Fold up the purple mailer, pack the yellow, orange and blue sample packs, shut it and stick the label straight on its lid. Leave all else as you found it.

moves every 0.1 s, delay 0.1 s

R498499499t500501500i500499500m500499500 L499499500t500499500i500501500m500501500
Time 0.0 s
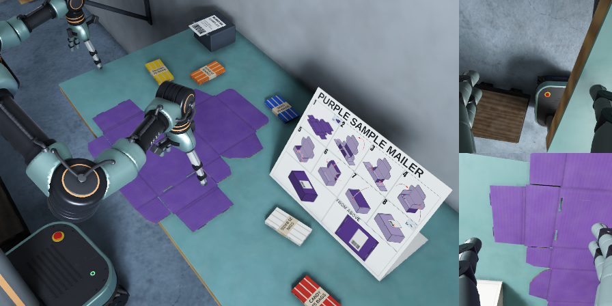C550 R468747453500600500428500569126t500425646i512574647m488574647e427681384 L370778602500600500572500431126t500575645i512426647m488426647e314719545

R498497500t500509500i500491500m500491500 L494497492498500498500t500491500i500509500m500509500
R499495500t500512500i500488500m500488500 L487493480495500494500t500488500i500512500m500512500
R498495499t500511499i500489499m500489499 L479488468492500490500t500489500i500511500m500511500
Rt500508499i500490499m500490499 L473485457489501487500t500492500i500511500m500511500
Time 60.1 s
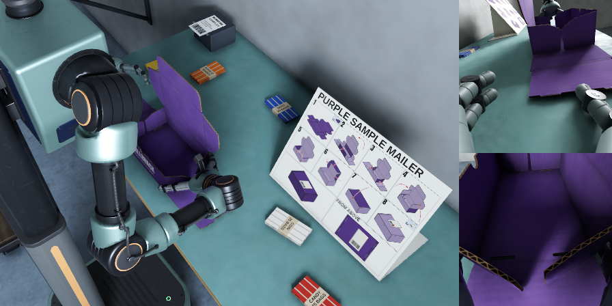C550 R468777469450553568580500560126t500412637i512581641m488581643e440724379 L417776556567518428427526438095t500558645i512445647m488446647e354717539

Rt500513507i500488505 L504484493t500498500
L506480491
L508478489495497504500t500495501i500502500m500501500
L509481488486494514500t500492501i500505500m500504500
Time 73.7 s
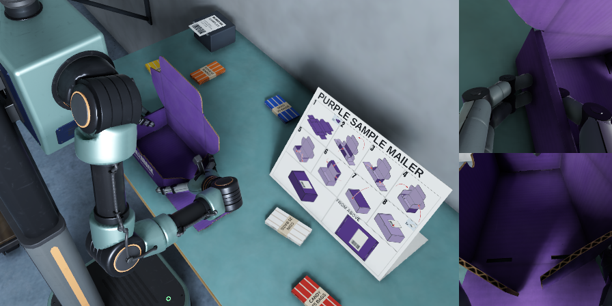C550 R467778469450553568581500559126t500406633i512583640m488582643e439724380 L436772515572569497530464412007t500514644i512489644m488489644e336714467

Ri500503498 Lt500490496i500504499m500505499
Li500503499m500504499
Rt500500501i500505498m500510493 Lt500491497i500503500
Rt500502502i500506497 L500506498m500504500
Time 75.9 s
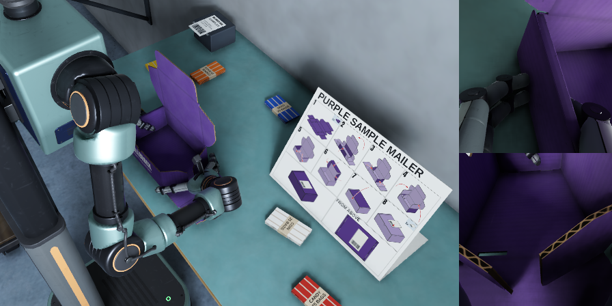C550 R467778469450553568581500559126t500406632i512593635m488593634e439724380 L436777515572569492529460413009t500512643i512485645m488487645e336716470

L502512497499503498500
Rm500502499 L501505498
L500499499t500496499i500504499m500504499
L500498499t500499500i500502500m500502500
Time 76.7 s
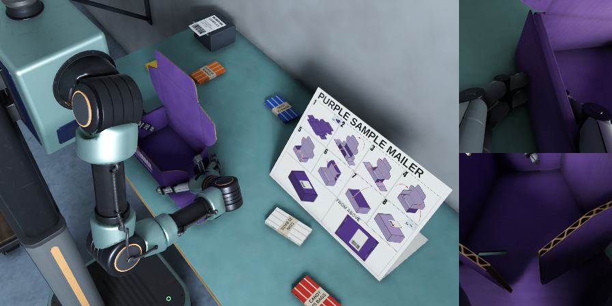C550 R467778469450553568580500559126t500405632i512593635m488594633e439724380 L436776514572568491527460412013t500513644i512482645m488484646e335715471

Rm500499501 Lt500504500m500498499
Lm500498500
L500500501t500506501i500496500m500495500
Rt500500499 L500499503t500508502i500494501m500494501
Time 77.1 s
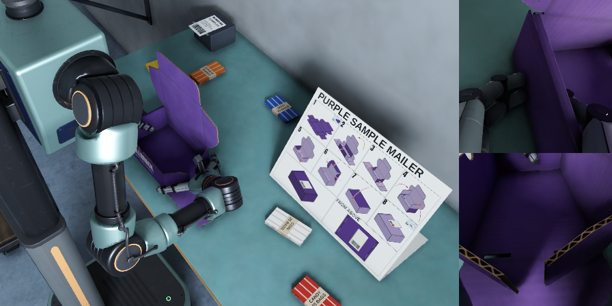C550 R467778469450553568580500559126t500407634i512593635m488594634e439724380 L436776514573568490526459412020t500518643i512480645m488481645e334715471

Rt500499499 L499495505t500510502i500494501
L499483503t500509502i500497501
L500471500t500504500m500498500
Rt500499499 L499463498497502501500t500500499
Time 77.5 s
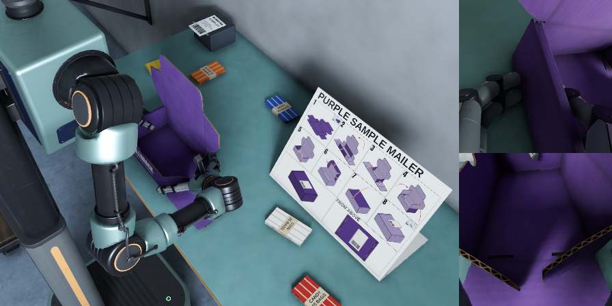C550 R467778469450553568581500559126t500407633i512593635m488593634e439724380 L436773516573567490526459412036t500528646i512474646m488476646e333715473

Ri500501499 L498460497495506501500t500500499i500498500m500497500
L497469498495515499500
L496479498497524496500t500502500i500497500m500497500
L497488498502530492500
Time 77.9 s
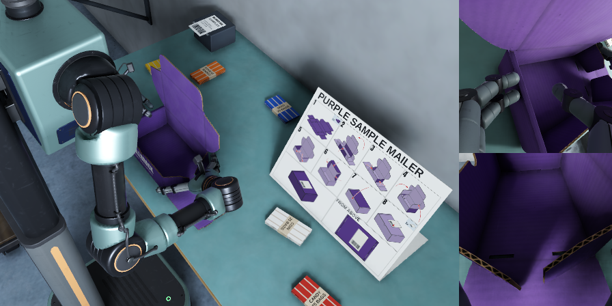C550 R467778469450553568581500559126t500406632i512593634m488593634e439724380 L435758514571567479516455412039t500529645i512473646m488473646e328716483

L498494497506530488500i500498500m500498500
L500496496506526486500
L500497495505521487500
L500498497503512492500
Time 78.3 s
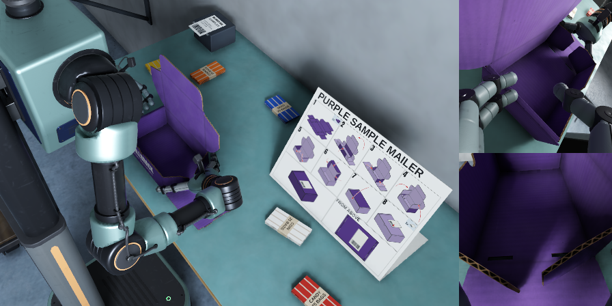C550 R467778470450553568581500559126t500406632i512593634m488593634e439724380 L434754513566559453471462412043t500530645i512470646m488471646e327717501

L499499499501504497500
hold
hold
R500498500i500501499m500501499 L499501500503509492500t500502500i500499500m500498500
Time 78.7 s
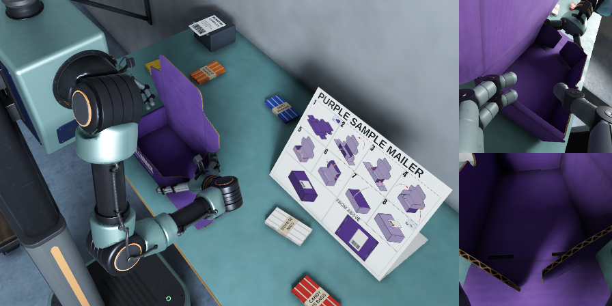C550 R467778469450553568581500559126t500406632i512593634m488593634e439724380 L434753512564555447459467415043t500530645i512470646m488471646e327717504

R500497500 L498503501507518483500t500504500i500497500m500497500
L498504499510523475500
Rt500499500 L498506496511524470500
R498500499i500502499 L498512497509520473500t500501501
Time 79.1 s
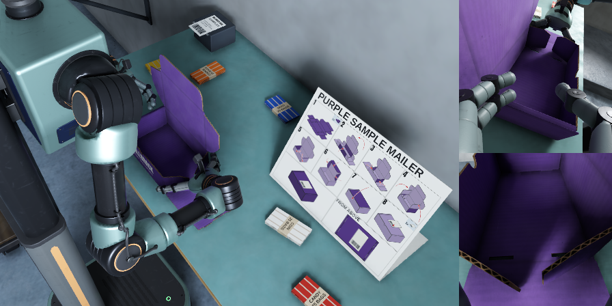C550 R467777470450553568581500559126t500406632i512592634m488594634e439724380 L434754511563546437435486425048t500533645i512468646m488468646e330718507

R497500497500499500500 L499518499507513480500
R503499490499499499500 L500517499504506489500
R510499484t500506505i500495504m500495503 L501513497
R513498482499500499500t500515511i500488509m500488509 L504512494
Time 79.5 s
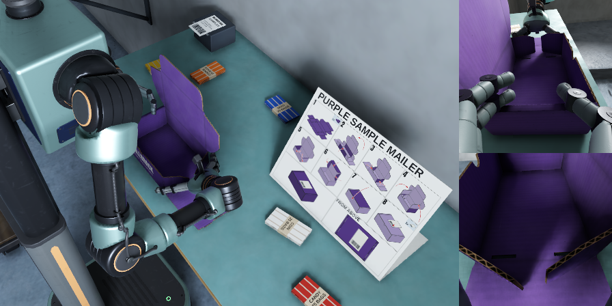C550 R467777468449554567580500560126t500405632i512594634m488594633e439723378 L433760511561533428421515440050t500534646i512467646m488468646e336721507

R511499484498500499500t500515510m500488508 L505514493
R507499490t500516509i500487508m500487509 L504514494501500501500t500501500
R504499496499500499500t500513505i500485507m500487507
R503499499i500486504m500487504 Lt500503501
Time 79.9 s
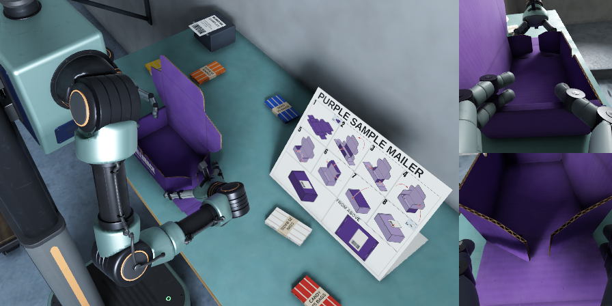C550 R471777461450556566580500560126t500420643i512582642m488582642e444720372 L434762509560533427420514441047t500531645i512467646m488467646e339723505

R503499499499500500500t500505500i500488502m500487502 Lt500504502m500500501
R502499499499500500500t500502500i500487501m500489501 Lt500504502
R502499500t500502500i500488500m500488500 Lt500505502m500501501
R502499500499500499500t500506500i500489500m500489500
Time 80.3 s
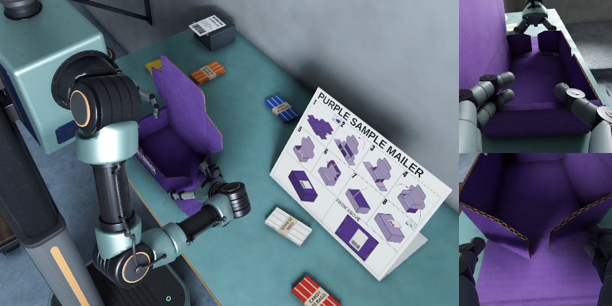C550 R472776460451557566580500560119t500430646i512566647m488566647e445720371 L435762508559534427420514441048t500532645i512467646m488466647e339723504

R502498499t500510500i500495500m500495500 Lt500506501m500502500
R502498499499500500500t500510500i500496500m500497500
R502499500499500500500t500504500i500499500
R502499500t500505502i500491501m500491501 Lm500501499
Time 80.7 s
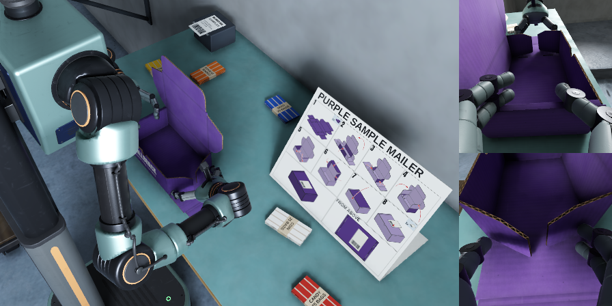C550 R473776460451558565580500560100t500440646i512557647m488557647e445720370 L435762508560534427420514441048t500533645i512467646m488467647e340723504

R501498499499500499500t500500499i500499500m500499500 Lt500506501m500501499
R501498499t500502500i500498500m500498500
R502499499t500513500i500491500m500492500
R502499500499500500500t500502500i500502500m500502500
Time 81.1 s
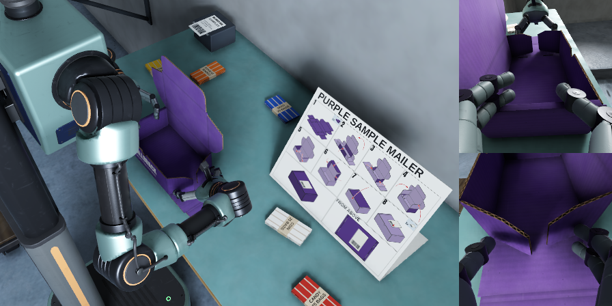C550 R473776459452560564580500560094t500442646i512553647m488553647e446719369 L435762508560534427420514441049t500533645i512467646m488468646e340723504

R502499500t500499499
R501499500499500499500t500495499
R501499499
R501498499
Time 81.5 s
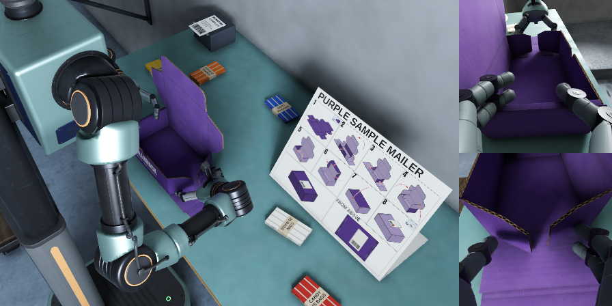C550 R474775458452561564580500560092t500445646i512554647m488554647e446719369 L435762508560534427420514441049t500534645i512467646m488468646e340723504

R502499500499500500500
Lm500499500
Lt500506502m500499501
R500499501
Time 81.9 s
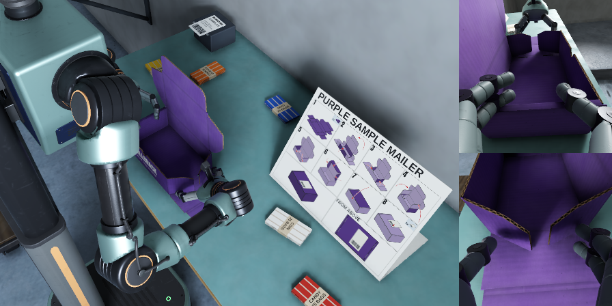C550 R474775458453561563580500560093t500444646i512555647m488554647e447718368 L435762508560533427420514441049t500534645i512467646m488468646e340723504

hold
hold
L500512498
L501512496t500505500
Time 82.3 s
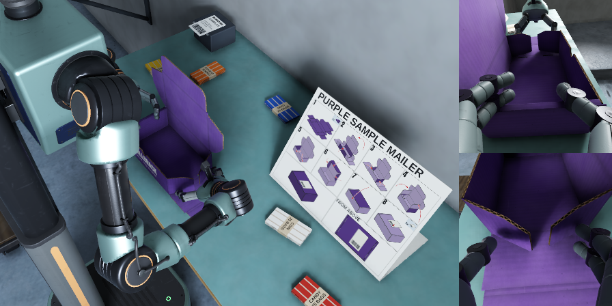C550 R474775458453561563580500560093t500444646i512555647m488554647e447718368 L435762508560533427420514441050t500534646i512467646m488467647e340723504

L501512496
hold
hold
R510500494500498500500 L499509499m500500499
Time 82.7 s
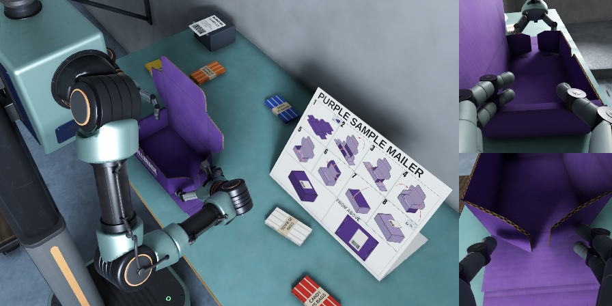C550 R474775458453561563580500560093t500444646i512555647m488554647e447718368 L435762508559534427420514441049t500534645i512467646m488467647e340724504

R516500492 L497506501t500506501
R504500506500498500500 L498506501
R484500524
R472499535 Lm500499500
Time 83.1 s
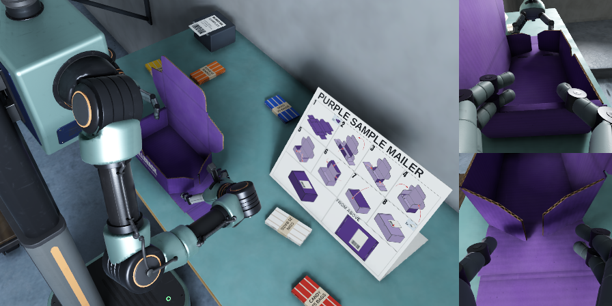C550 R477775457451561562579500562094t500444646i512555647m488554647e450719369 L436762508559534427420514441050t500535646i512467646m488468646e339723504

R470499538t500496500i500504500m500504500
R473499535t500493500i500506500m500507500 Lt500503500
R479499528t500491500i500508500
R488499515t500492499i500507499 Lm500499501
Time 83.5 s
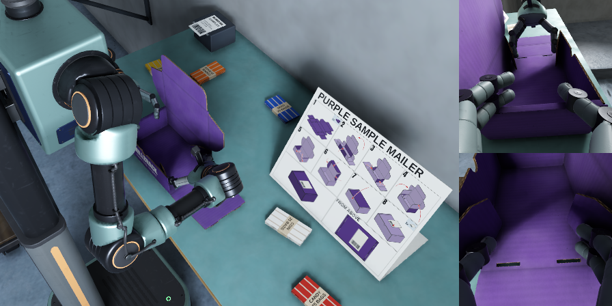C550 R466775472451561562578500562099t500442646i512557647m488558647e436725384 L435762508560534427420514441051t500535646i512467646m488467646e339723504

Ri500506499 L498506499t500503501
Rt500493498 Lt500502501
R500501498t500492498
R507500489
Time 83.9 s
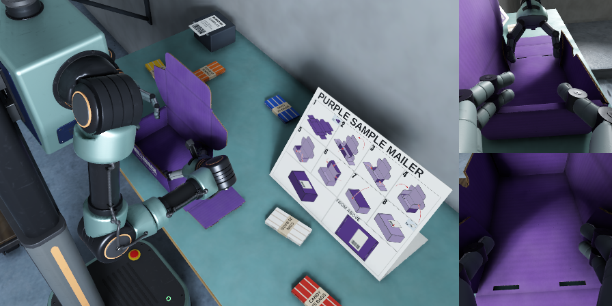C550 R463775476451561562578500562104t500440646i512561647m488561647e432726389 L435762508560534427421514441051t500535646i512467646m488466647e339723504

R516500478500500500500t500492498
R526499466501500501500t500493498i500504498 Lt500502500m500501500
R532499461503500501500t500503500i500499499m500497500
R536498462507500500500t500507501i500496500m500496500
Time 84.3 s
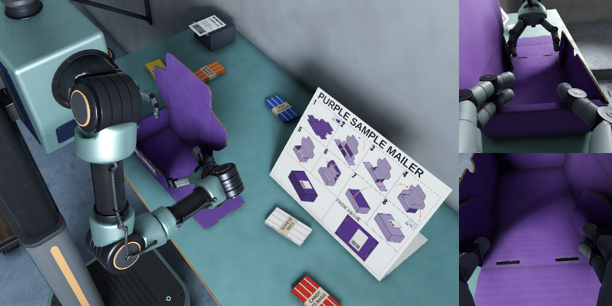C550 R470774467451561562579500562110t500435645i512563647m488561647e441723378 L435762508560533427421514441051t500535646i512467646m488466647e339723504

R538496466511501500500t500508501i500493501
R541494470514502500500i500493501m500496500 Lm500501499
R544494472517502500500i500495500 Lm500502499
R545496472518502500500
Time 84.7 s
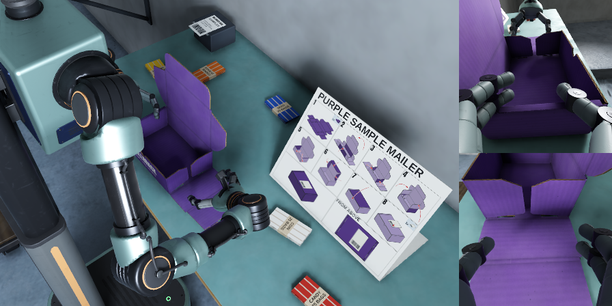C550 R486773452451551571579491560099t500442645i512557647m488557647e458714363 L435762508560534427421514441050t500534645i512467646m488467647e339723504

R543499474518502500500t500499500i500500499m500501500 Lt500502501
R536501478516502499500t500511501i500491501m500490501
R526502484511502499500t500502500i500500501m500499500
R514502492506501500500t500506500i500495501m500495500
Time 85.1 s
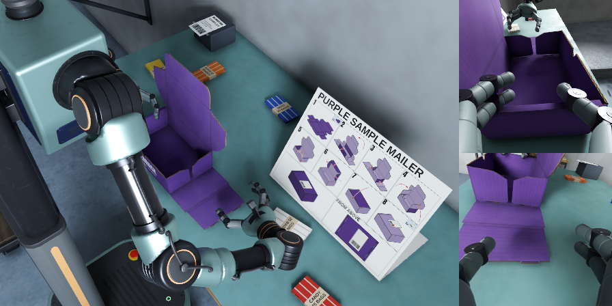C550 R505772440454530583581476554093t500444646i512553646m488554647e470712366 L435762508560534427421514441050t500534646i512467646m488467646e339723504

Rt500496499i500504499m500504499 Lt500501500
Ri500503499
Lm500500501
hold
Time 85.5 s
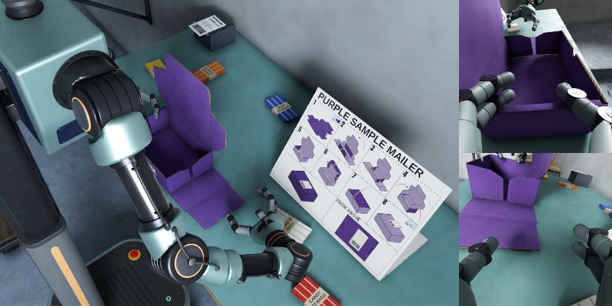C550 R509772438454526585581473552091t500445646i512553647m488553647e473713369 L435762508560534427420514441050t500534646i512467646m488467646e339723504

hold
hold
R499500500 Lm500501500
hold
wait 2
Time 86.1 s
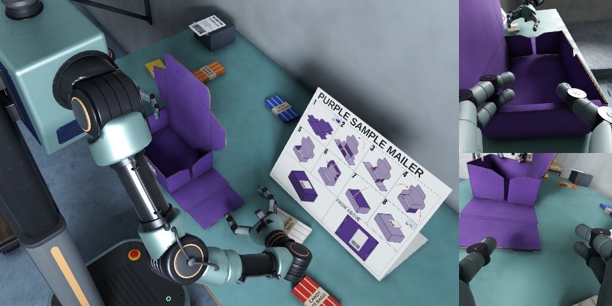C550 R509772438454526585581473552094t500444645i512555646m488555647e472713369 L435762508560534427421514441050t500534645i512467646m488467647e339723504

R501509504503497502500 Lm500502499
R501518507506494504500
R500515508505495504500
R498508506502497503500
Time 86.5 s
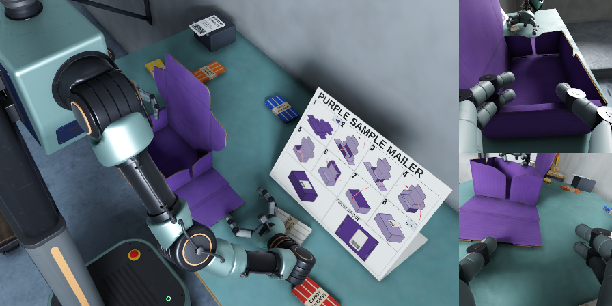C550 R509777440449519584580473554094t500444645i512555646m488555647e476716378 L435762508560534427421514441049t500534645i512467646m488468646e339723504

R495504505
R493501507 Lm500499500
R494499506
R496497505
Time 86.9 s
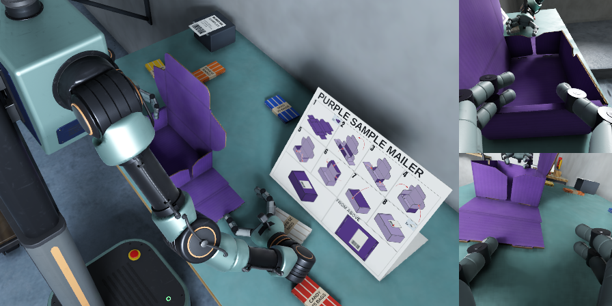C550 R508778441447517583579474556092t500446645i512555646m488555647e478717383 L435762508560534427420514441049t500534645i512467646m488468646e339723504

R496494505t500498501
R496492505t500498501
R495489505t500498501 Lm500499501
R494486506
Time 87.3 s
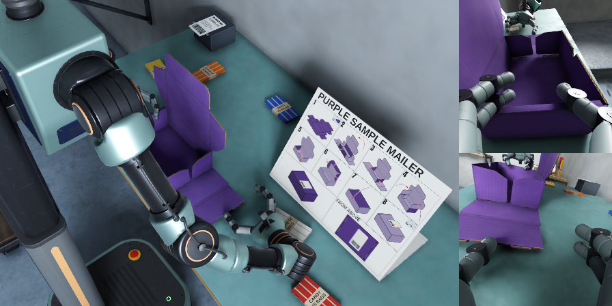C550 R508775442446518582578474557094t500444645i512555646m488555647e477717381 L435762508560534427420514441049t500534645i512467646m488468646e339723504

R493482508
R492479511500502502500t500501500i500499500m500499500
R490481512493504511500t500505500i500496500m500497500 Lt500501501
R489483512485507522500t500509501i500494501m500494501
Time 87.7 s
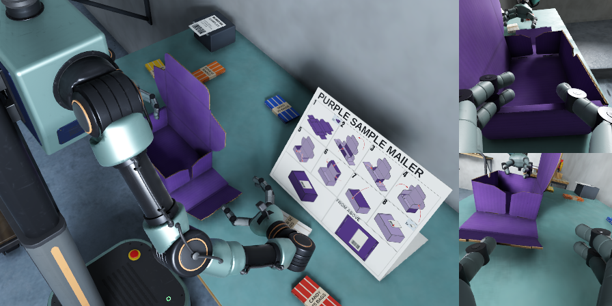C550 R506768444446518582579477557094t500444646i512554646m488554647e474715375 L435762508560534427420514441049t500534645i512467646m488467647e339723504

R487487512482509527500t500501500i500500501m500499500
R485489511481509528500t500501500i500499500m500499500
R482490511481509529500i500498500m500499500
R479491510480509529500t500504500i500493500m500495500 Lm500500499
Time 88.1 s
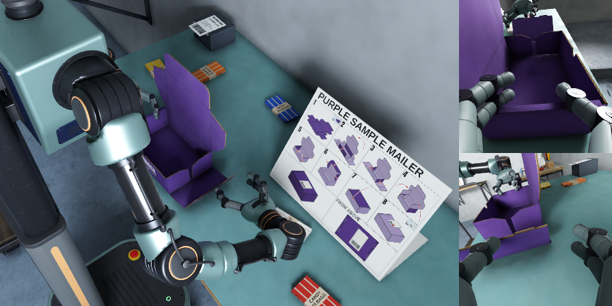C550 R501762448447521582584525548086t500449646i512551647m488551647e470714368 L435762508560534427420514441049t500534646i512467646m488467647e339723504

R476492511480510528500t500511500i500489500m500489500
R475492511481509525500t500499500i500501500m500500499 Lt500502500
R483494508488506517500m500503500
R494498503496503506500t500493500
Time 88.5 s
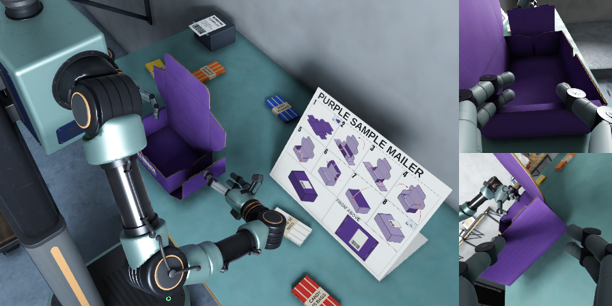C550 R491759452449524583571567524076t500453646i512546647m488546647e463712362 L435762508560534427420514441049t500533646i512467646m488467646e339723504

Rt500495499
Rt500496500m500501500
R499500501t500497500
R498499502499500501500t500498500 Lm500500501
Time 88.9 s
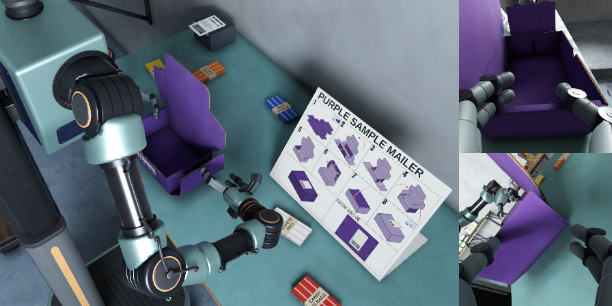C550 R490759452450524583569569522085t500448646i512549647m488549647e462711361 L435762508560534427420514441049t500534645i512467646m488467646e339723504

R488498506494503508500
R477496512488506515500
R470495520487507513500t500500499
R467495526488507506500
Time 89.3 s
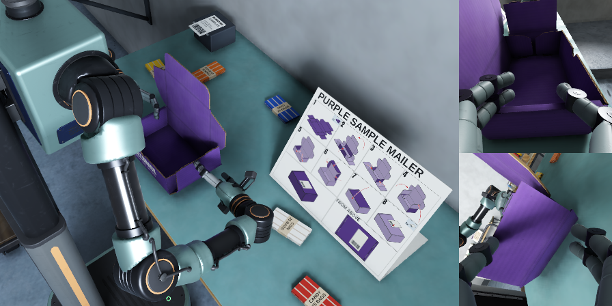C550 R484758456451526583559580509086t500447645i512550647m488549647e458711360 L435762508560534427420514441050t500534645i512467646m488467647e339723504

R468499528487508498500t500501500 Lt500502501
R471503528486510492500t500503501i500499500m500499500
R480508523487510488500t500505501i500498500m500498500
R488513516488509487500t500510501i500495500m500494500 Lm500500499
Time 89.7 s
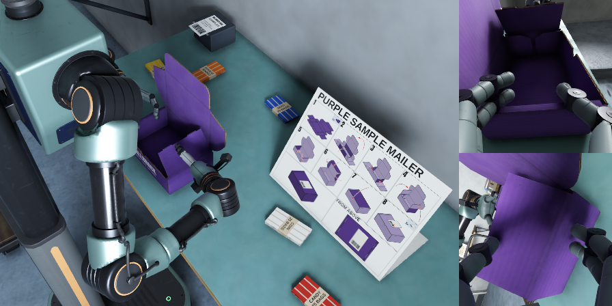C550 R471759467464544582563576486085t500448645i512549647m488549647e443714361 L435762508560534427420514441050t500534646i512467646m488467647e339723504

R494513509490506488500t500516500i500490500m500489500
R498509505492504489500t500520498i500486499m500486499
R499507502494503490500t500510499i500493500m500493500
R499506502495502491500t500507499i500492499m500492499
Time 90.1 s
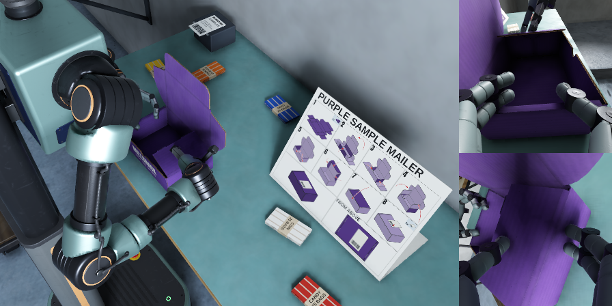C550 R469763471481560578573561470061t500463645i512541647m488540646e426716369 L435762508560534427420514441049t500534646i512467646m488467646e339723504

R499506502497501491500t500502500i500496500m500496500
R499506502498501492500t500499500i500498500m500499500
R500505501498500493500t500494501i500503501m500505501
R500505501498500493500t500493501m500506501 Lm500500501
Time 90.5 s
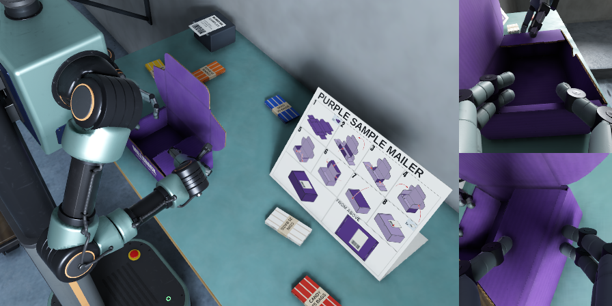C550 R469765471492565576579550466058t500463645i512539646m488537646e418716373 L435762508560534427420514441049t500534646i512467646m488467646e339723504

R500504501t500493500i500504500 Lt500503500
Rt500495500m500502500
Lm500501500
hold
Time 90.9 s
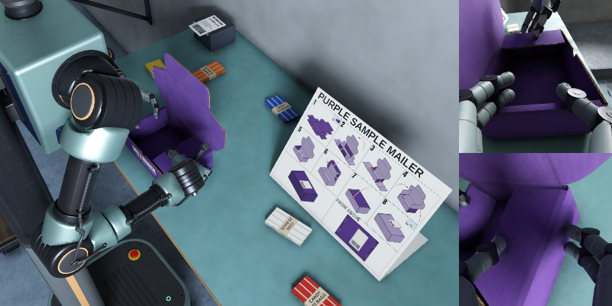C550 R469766471495566575582546465070t500455645i512543647m488542647e414715375 L435762508560533427421514441050t500534645i512467646m488467647e339723504

R500501500499500499500t500501500i500498500m500498500
R500502501499500497500t500504500i500497500m500497500
R500503501499500495500t500511499i500492499m500493499
R500503501499500495500t500518498i500488499m500488499
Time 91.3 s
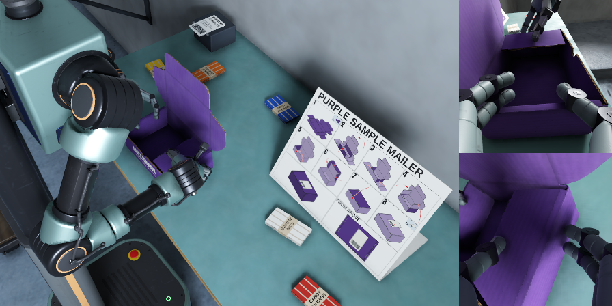C550 R470767471496567574583544465068t500456645i512541647m488540647e413715376 L435762508560534427421514441050t500534645i512467646m488467647e339723504

R500503501499500495500t500510499i500494499m500494499
R501503501499499495500t500505500i500494500m500495500
R501503501500499495500t500502500i500494500
R501503501500500496500t500501500i500498500m500499500
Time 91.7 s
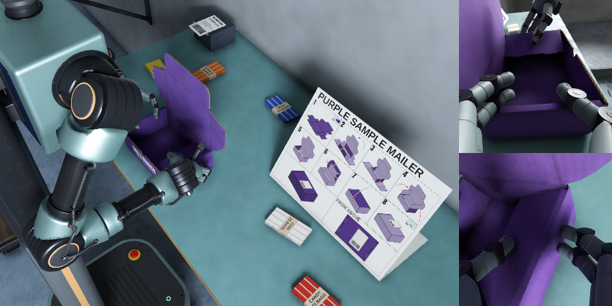C550 R470768471501568574586537465052t500466645i512536646m488533646e409714378 L435762508560534427421514441050t500534645i512467646m488467647e339723504

R501503501499500496500t500501500i500501500m500502500 Lt500502501
R501503501499499496500m500502500
R501503500500499497500t500499501i500500501m500501501 Lm500500499
R501503500500500497500t500503500i500497500m500497500
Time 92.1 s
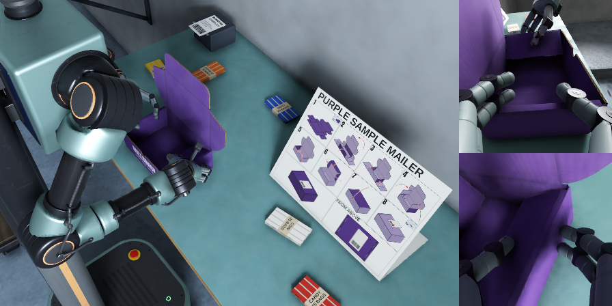C550 R470769471505568573589531466052t500465645i512536646m488533646e407714380 L435762508560533427421514441049t500534646i512467646m488467647e339723504

R501503499t500508499i500493499m500493499
R501502500500501498500t500515497i500488498m500489498
R502502500t500520495i500485497m500486497
Rt500516496i500487498m500490498
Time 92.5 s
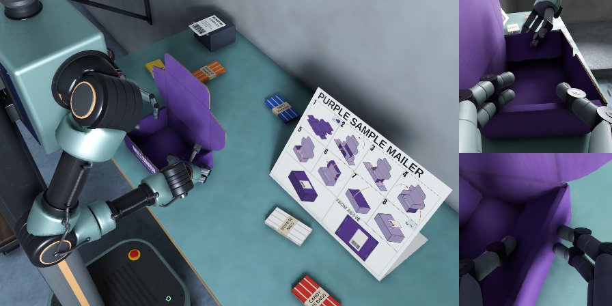C550 R470770471508567574589528465042t500471644i512532646m488527645e406713380 L435762508560533427421514441049t500534646i512467646m488467646e339723504

R501501499500500499500i500486497m500489498
R500501499t500505500i500490499m500493499 Lm500500501
R500501500500501499500t500502501i500494500m500496500
R500501500500501499500t500501500i500498500m500499500 Lt500502500
